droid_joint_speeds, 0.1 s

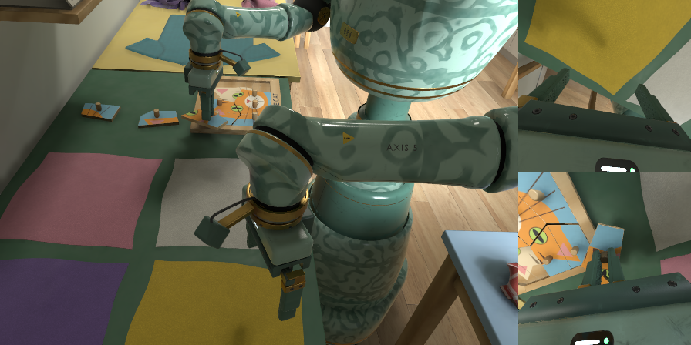R joints 13 -5 -16 90 134 124 3, 399 -128 823, 1 -1 -100, 50 86 0, 12. L joints 32 46 -42 87 84 -102 57, 438 351 864, -1 0 -100, 0 -100 0, 110. Torso joints 430. Base. Camera 581 631 1307, -30 -70 -65, -94 35 5

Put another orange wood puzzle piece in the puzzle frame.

[-0.16, -0.06, 0.26, 0.19, -0.11, -0.01, 0.42, 0.94, 0.00, 0.00, 0.00, 0.01, 0.00, 0.00, 0.01, 0.00, 0.000, 0.000, 0.000, 0.00]
